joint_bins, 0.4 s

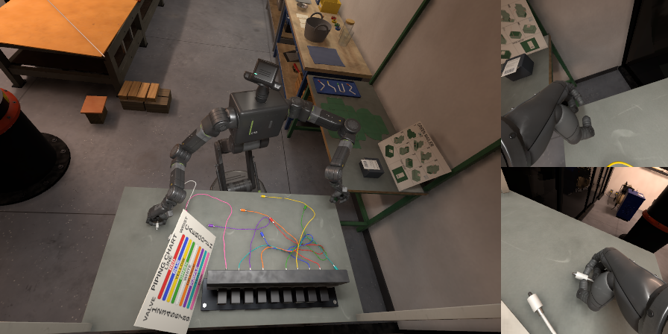R joints -9 39 26 102 3 -89 97, 326 -637 857, 34 -10 -93, -29 -96 0, 1, tips 18 34 106, 18 57 108, 6 44 66, -10 40 59, -21 40 53. L joints 90 50 -100 100 52 -86 138, 545 305 964, 31 -20 -93, -25 -96 12, 14, tips 17 -27 106, 17 -68 108, 6 -44 74, -10 -41 66, -21 -39 60. Torso joints 333. Base. Camera 827 -514 2057, -48 32 -81, 36 92 15

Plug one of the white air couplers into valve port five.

130 131 132 134 131 118 124 0 128 126 129 128 130 129 128 129 126 128 129 126 128 129 126 128 128 128 128 128 128 128 38 128 128 128 128 128 128 128 128 128 128 128 128 128 128 128 128 128 128 128
